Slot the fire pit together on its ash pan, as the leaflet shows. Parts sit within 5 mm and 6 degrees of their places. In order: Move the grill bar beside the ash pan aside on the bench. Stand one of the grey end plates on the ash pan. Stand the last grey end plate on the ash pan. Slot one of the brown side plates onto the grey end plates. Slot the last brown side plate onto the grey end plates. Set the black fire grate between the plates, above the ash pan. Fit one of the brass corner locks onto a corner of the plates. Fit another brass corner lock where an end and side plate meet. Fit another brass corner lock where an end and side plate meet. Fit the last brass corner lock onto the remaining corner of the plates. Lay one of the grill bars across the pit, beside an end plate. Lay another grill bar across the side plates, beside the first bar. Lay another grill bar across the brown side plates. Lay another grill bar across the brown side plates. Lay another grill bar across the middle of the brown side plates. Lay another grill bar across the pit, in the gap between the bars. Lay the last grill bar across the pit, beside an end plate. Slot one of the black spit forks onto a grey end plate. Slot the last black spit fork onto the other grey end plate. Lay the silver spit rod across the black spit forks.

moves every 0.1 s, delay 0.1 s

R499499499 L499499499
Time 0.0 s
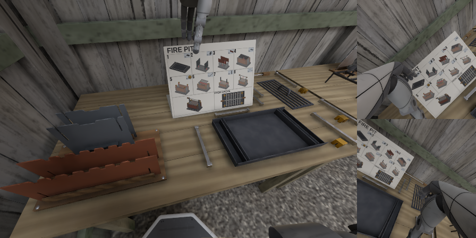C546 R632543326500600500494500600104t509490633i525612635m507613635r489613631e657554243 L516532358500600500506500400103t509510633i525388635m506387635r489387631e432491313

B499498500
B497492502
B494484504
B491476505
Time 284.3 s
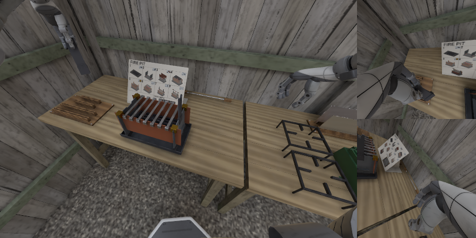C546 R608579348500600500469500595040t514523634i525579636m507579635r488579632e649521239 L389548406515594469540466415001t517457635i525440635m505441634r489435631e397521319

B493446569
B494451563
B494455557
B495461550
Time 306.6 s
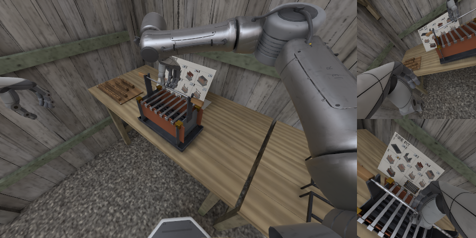C546 R490584382484597483561524575017t516534634i525567635m507567635r489568631e566524336 L384578335500600500480500402040t514478634i525421635m506422635r489420631e355519224

Rt501505500i500496500m500495500
Rt501505500i500495500m500495500r500495500
Rt500502499i500499499m500499499
Rt501508498i499497499m500498499r500495500
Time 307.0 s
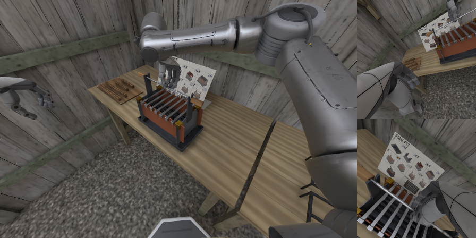C546 R490584382484597483561524575006t517539635i525563635m507562636r489562631e566524336 L384578335500600500480500402040t514478634i525421635m506422635r489420631e355519224

Rt501510496i499496498m500497498
Rt501513495i499493498m500496498r500497499
Rt501514495m499495498r500496498
Rt501514495i499493497
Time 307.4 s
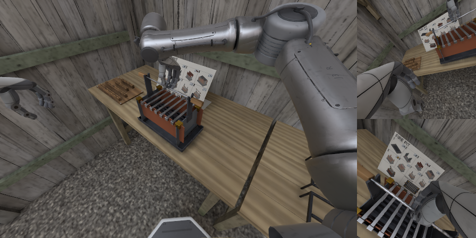C546 R490584382484597483561524576004t517542633i524562635m507561635r489560632e566524336 L384578335500600500480500402040t514478634i525421635m506422635r489420631e355519224

Rt501514495i499493497
Rt501515495i499492497m500495498r500497499
Rt501514495i499493498
Rt501514495
Rt500514495
Rm500496498r500506500
Rr501506499
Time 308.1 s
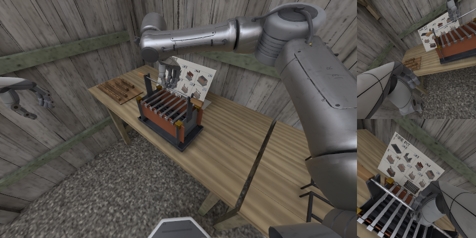C546 R490584382484597483561524576003t517542634i524561635m506561635r489560631e566524336 L384578335500600500480500402040t514478634i525421635m506422635r489420631e355519224

Rr501506499
Rt502512495r500506499
Rr500508501
Rt502512496r500509501
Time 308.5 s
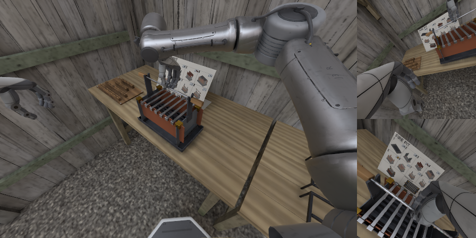C546 R490584382484597483561524575003t517542633i524561635m507561635r490567630e566524336 L384578335500600500480500402040t514478634i525421635m506422635r489420631e355519224

Rr500509501
hold
hold
hold
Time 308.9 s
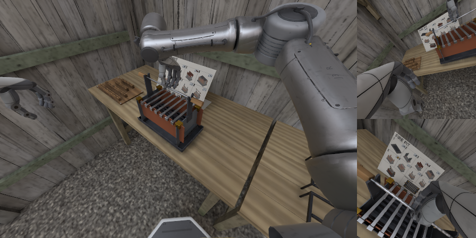C546 R490584382484597483561524575003t517542633i524562635m507562635r490578631e566524336 L384578335500600500480500402040t514478634i525421635m506422635r489420631e355519224

R501498499503500498500
R501496498506500495500
R500496497510500491500
R499497496513500489500e480489497
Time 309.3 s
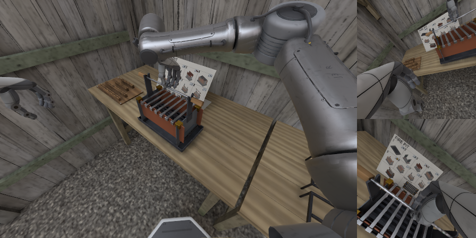C546 R490584382487598487562518576003t517542634i524562635m507562635r490579631e565523335 L384578335500600500480500402040t514478634i525421635m506422635r489420631e355519224

R499498496514500488500
R499498495514500488500
R499500496514500489500e475490495
R498501496512500490500e474486493
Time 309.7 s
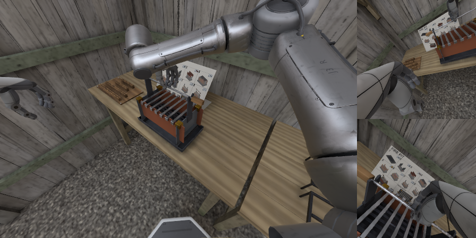C546 R491583382505600506563492577003t517542634i524562635m507561635r490579631e557519334 L384578335500600500480500402040t514478634i525421635m506422635r489420631e355519224

R500501497507501494500e482491495
R501501498
R501501498500500500500
R501500497
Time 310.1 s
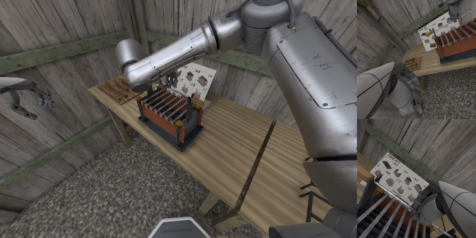C546 R490584382514597517562478575003t517542634i524562635m507562635r490579631e551515332 L384578335500600500480500402040t514478634i525421635m506422635r489420631e355519225

hold
hold
hold
hold
Rt498487500i500499500m500499500
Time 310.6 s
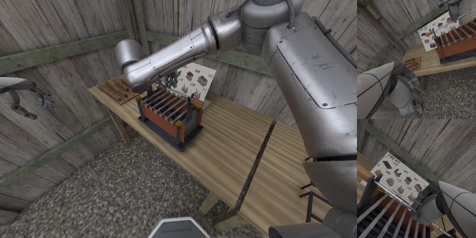C546 R490584381514597517562478575003t517543633i524562635m507562635r490579631e550515332 L384578335500600500480500402040t514478634i525421635m506422635r489420631e355519224

Rt498488499i500499500m500499500
Rt498488499i500500499m500501500
Rt499492500i500500499m500501500
Rt500499501i500499500
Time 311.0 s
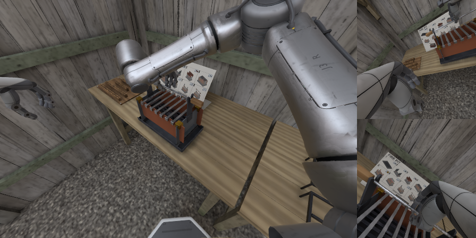C546 R490584381514598517562478575014t516531633i524562635m507562635r490579631e550515332 L384578335500600500480500402040t514478634i525421635m506422635r489420631e355519224

Rt500502501i500499500m500499500
hold
Rt500502500
hold
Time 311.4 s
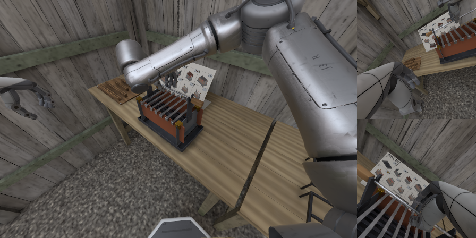C546 R490584381514598517562478575015t515531633i524563635m507563636r490579631e550515332 L384578335500600500480500402040t514478634i525421635m506422635r489420631e355519224

Rt500501500
hold
hold
R501499499
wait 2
R502499499
R502499500
R502499500
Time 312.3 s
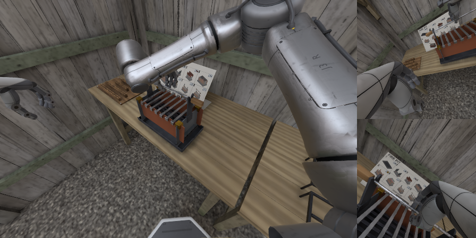C546 R490584381514598517562478575014t516532633i524563635m507563636r490579631e550515332 L384578335500600500480500402040t514478634i525421635m506422635r489420631e355519224

R502499500
R503499500
hold
Rt500498500r499500500
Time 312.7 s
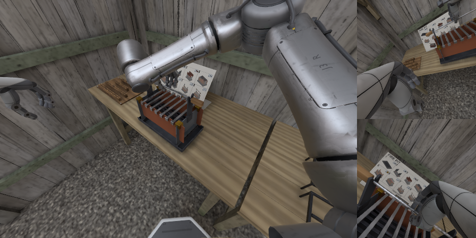C546 R491584382514598517562478575014t516532633i524562635m507562636r490579631e551515332 L384578335500600500480500402040t514478634i525421635m506422635r489420631e355519224

R501499499t499497501
Rt499497501
hold
Rt500499500
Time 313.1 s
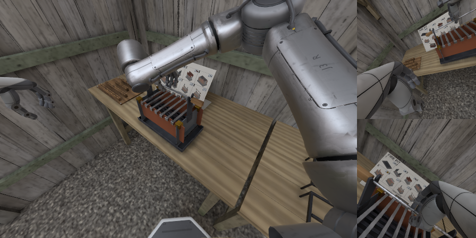C546 R490584382514598517562478575017t515529634i524562635m507562636r489579632e551515332 L384578335500600500480500402040t514478634i525421635m506422635r489420631e355519224

Rt500499500
hold
hold
hold
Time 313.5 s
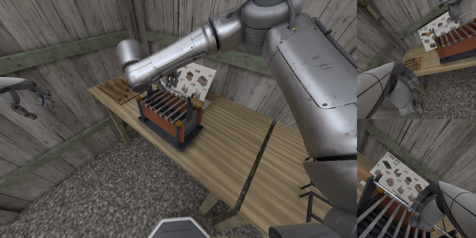C546 R490584382514598517562478575018t515528634i524562635m507562636r489579632e551515332 L384578335500600500480500402040t514478634i525421635m506422635r489420631e355519224

Rr500501500
R501493499t500503500i500509501m500509500r500492500
R501483499t500499500i500512501m500512500r500496500
R504471498t499495500i500514501m500513500r500501500e502483493
R508460497t499491500i500512500m500512500r500508500e502467485
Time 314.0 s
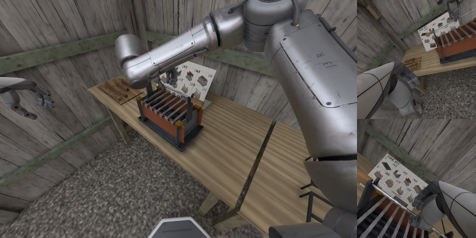C546 R490580382514598517562478576027t515529634i524572636m507571636r489574632e551513332 L384578335500600500480500402040t514478634i525421635m506422635r489420631e355519224

R518459495t498490500i500511500m500511500r500510500e512465484
R533467491t498489500i500511500m500511500r500510500e529474488
R544478490m500508500r500508500e540483491
R547486490e541488491
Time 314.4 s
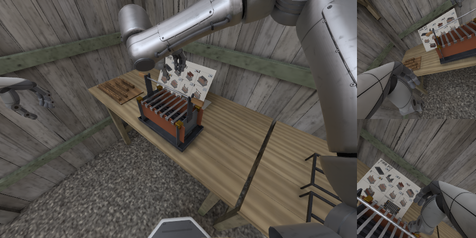C546 R500565380514597518562478575054t513516635i524586636m507586636r489587632e559500326 L384578335500600500480500402040t514478634i525421635m506422635r489420631e356519225

R541491491
R530494492
R518496495
R508498497
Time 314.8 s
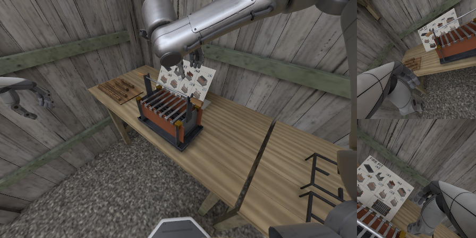C546 R515561376514598517562478575059t512513634i524588636m507589636r489590632e574496322 L384578335500600500480500402040t514478634i525421635m506422635r489420631e355519224

hold
hold
hold
R502499499
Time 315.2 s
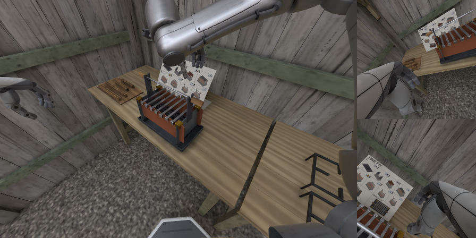C546 R516561376514598517562478575059t512513634i524588636m507589636r489590632e576496321 L384578335500600500480500402040t514478634i525421635m506422635r489420631e355519224

R501499499t501504500i500499500m500498500r500498500
R496501501498500502500t501508500i500495500m500494500r500495500
R491504502495500505500t502510500i500492500m500491500r500492500
R486507504492500507500t502511500i500490500m500490500r500490500
R482509505490500509500t502511500i500490500m500490500r500489500
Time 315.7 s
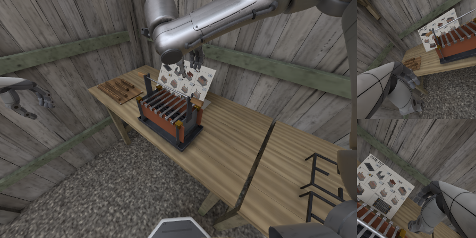C546 R514562377511598513563483576047t514520635i524584636m507583636r489585632e575497323 L384578335500600500480500402040t514478634i525421635m506422635r489420631e355519225

R479511506489500510500t502510500i500489500m500489500r500489500
R477512507488500511500t501504500i500493500m500494500r500494500
R476512507487500511500t501504500i500493500m500494500r500494500
R477512507487499511500t500505498i500495499m500498499
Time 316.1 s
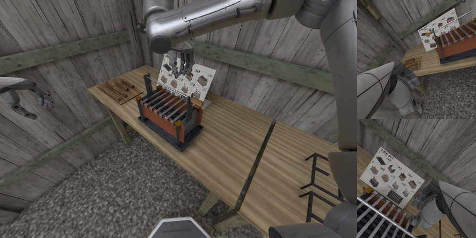C546 R504567379497600497564504577022t515532635i524571636m507570636r489572632e572503326 L384578335500600500480500402040t514478634i525421635m506422635r489420631e355519224

R478514507488500511500t500501500i500498500m500498500r500498500
R479517506489500511500t500500501r500499500e487519510
R486521503493500508500t500499501
R493524501497500504500
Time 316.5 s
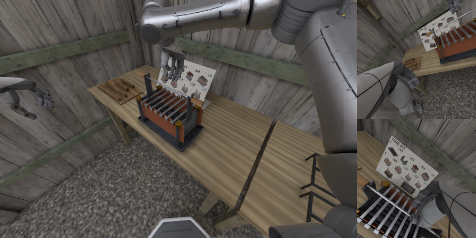C546 R493574382482596478561529574017t516534634i525567636m507568636r489569632e567510331 L384578335500600500480500402040t514478634i525421635m506422635r489420631e355519224

R499522500499500502500
R501516499
R501508498
R501502498
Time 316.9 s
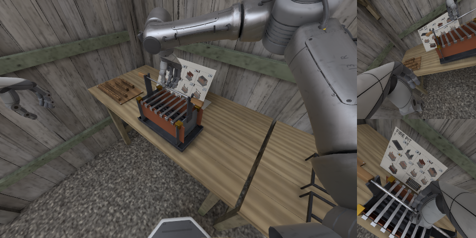C546 R491583382478594475559533573017t516534635i525568636m507568636r489568632e566516333 L384578335500600500480500402040t514478634i525421635m506422635r489420631e355519224

hold
hold
Rt501504500i500495500m500496500r500495500
Rt501506500i500493500m500494500r500494500
Rm500494500r500494499
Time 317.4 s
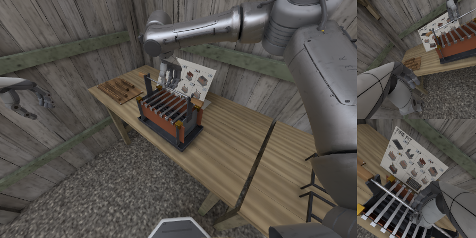C546 R491584382478594475559533573015t516535635i525567636m507567636r489567632e566517333 L384578335500600500480500402040t514478634i525421635m506422635r489420631e355519224

Rt500504499i500496499m500498499
Rt501507498i500495498m500498499r500494500
Rt500506498m500499499
Rt500507498i499495498m500498499r500497500
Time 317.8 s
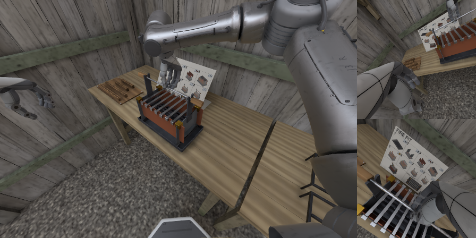C546 R491584382478594475559533573005t517540634i525561636m507562635r489560631e566517333 L384578335500600500480500402040t514478634i525421635m506422635r489420631e355519224

Rt501507498
Rt501507498r500497499
Rt501507498r500498499
hold
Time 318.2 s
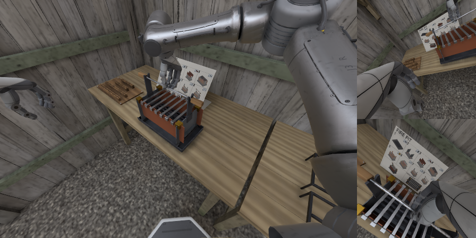C546 R491584382478594475559533573004t517540634i525561635m507561635r489559632e566516333 L384578335500600500480500402040t514478634i525421635m506422635r489420631e355519224

hold
Ri500496499r500506500
hold
Rr501506499
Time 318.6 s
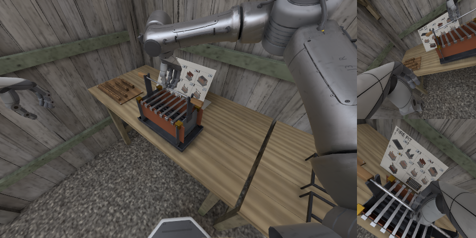C546 R491584382478594475559533573004t517540634i525561635m507561635r489560632e566516333 L384578335500600500480500402040t514478634i525421635m506422635r489420631e355519224

Rt501506498r501506499
Rr500508500
Rr499510501
Rr499509502
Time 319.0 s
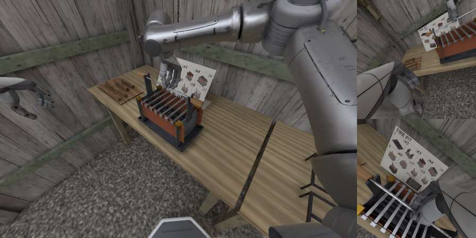C546 R491584382478594475559533573004t517541634i525561636m507561635r489569631e566516333 L384578335500600500480500402040t514478634i525421635m506422635r489420631e355519224

hold
hold
R501498499501500499500
R501497499503500497500
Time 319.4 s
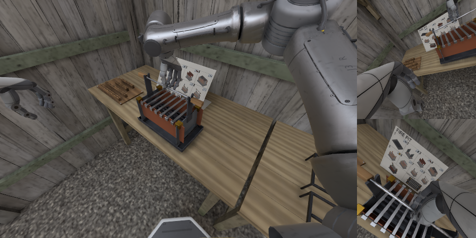C546 R491584382478594475559533573004t517541634i525561636m507561635r489578633e566516333 L384578335500600500480500402040t514478634i525421635m506422635r489420631e355519224

R501496498505500496500
R501496498507500495500
R500497498507500495500
R500498497507500495500
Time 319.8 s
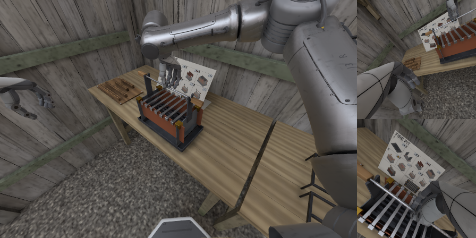C546 R491583382483597481561525575004t517541634i525561636m507561635r488578633e564515333 L384578335500600500480500402040t514478634i525421635m506422635r489420631e355519224

R501499497506500495500
R500500498506500495500
R500501498
R501502498
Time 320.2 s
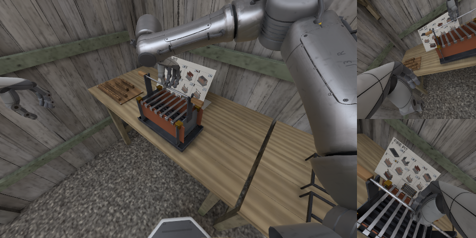C546 R490583382491599491563513577004t517541634i525561636m507561635r488578633e561513332 L384578335500600500480500402040t514478634i525421635m506422635r489420631e355519224

R501501498
R501500498500500500500
hold
R500500498
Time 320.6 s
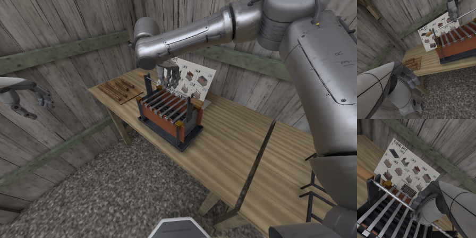C546 R490584382492599492563512577004t517541634i525561636m507561635r488578633e560513332 L384578335500600500480500402040t514478634i525421635m506422635r489420631e355519224

hold
hold
hold
Rt499492500i500499500m500499500
Rt498488499i500499500m500499500
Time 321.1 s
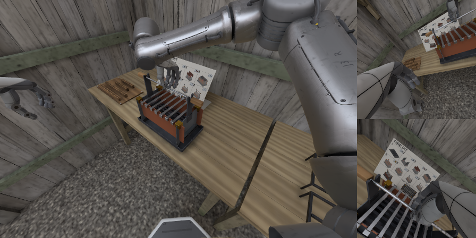C546 R490584382492599492563512577004t517541634i525561636m507562635r488578633e560513332 L384578335500600500480500402040t514478634i525421635m506422635r489420631e355519224

Ri500499500m500501500
Rt498489499i500500499m500501500
Rt499496501i500500499
Rt500500501m500499500
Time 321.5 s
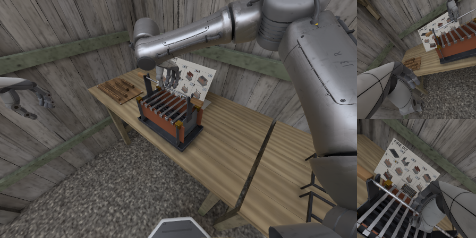C546 R490584382492599491563512577017t515529633i526562636m507562635r488578633e560513332 L384578335500600500480500402040t514478634i525421635m506422635r489420631e355519224

Ri500499500
hold
Rt500501500
hold
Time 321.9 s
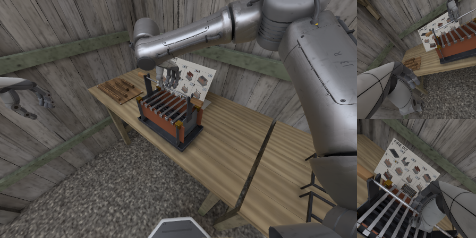C546 R490584382492599491563512577018t515528634i526562636m507562635r488578633e560513332 L384578335500600500480500402040t514478634i525421635m506422635r489420631e355519224

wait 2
R502499499
hold
R502499499
R502498500
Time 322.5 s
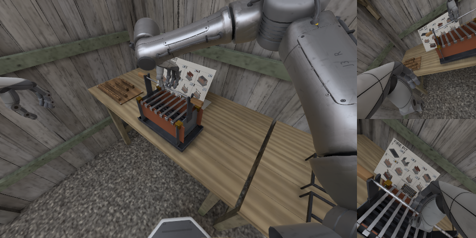C546 R490584382492599491563512577017t515529634i526562636m507562635r488578633e560513332 L384578335500600500480500402040t514478634i525421635m506422635r489420631e355519224

hold
R503499500
hold
R502499500r500500499
